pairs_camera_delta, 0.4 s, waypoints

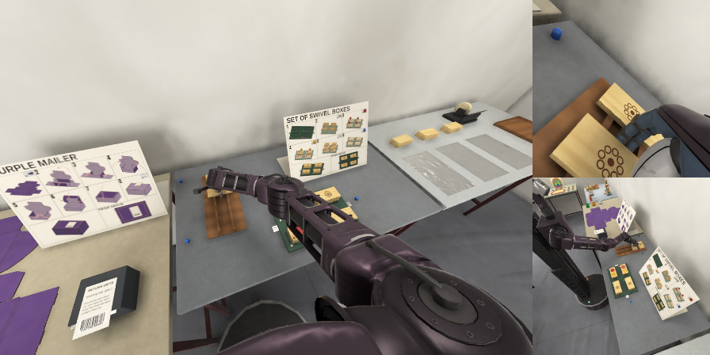R -203 53 777, 0 65 76, -29 -73 62, 46, tips 12 11 105, 20 70 105, 6 70 105, -8 34 52, -17 33 46. Base. Camera 646, 0 -66 -76

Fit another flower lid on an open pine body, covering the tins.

position x=+0 y=-15 z=-18 grip=-13 thumb thumb_x=+1 thumb_y=+6 thumb_z=+0 index index_x=+0 index_y=-3 index_z=+0 middle middle_x=-1 middle_y=-4 middle_z=+0 ring ring_x=+0 ring_y=+1 ring_z=-3 little little_x=+0 little_y=+1 little_z=-3 | base forward=+0 left=+0 turn_left=+0.0
